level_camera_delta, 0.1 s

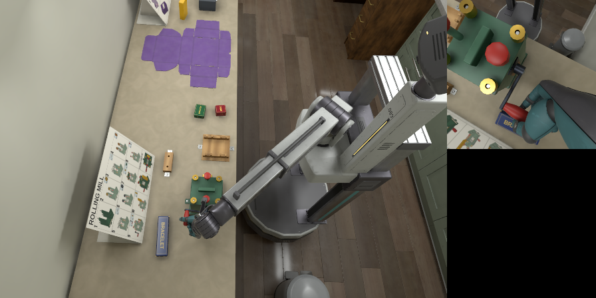R -79 1232 320, -78 56 28, 58 82 -1, 0, tips 15 32 122, 16 61 122, 7 33 77, -8 29 70, -17 31 61. Base. Camera 1370, 6 88 47, 100 -6 0

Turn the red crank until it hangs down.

R496526500499500481502t500500501i500502501m499503509r499501505l499501507 B500500500
